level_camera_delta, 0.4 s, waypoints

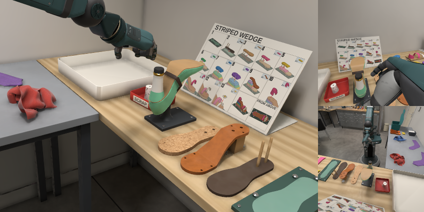R -41 270 855, -7 74 67, 99 0 10, 51, tips 15 2 124, 15 92 126, 6 43 74. Camera 1326, 3 44 90, 100 -8 0

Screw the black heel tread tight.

done
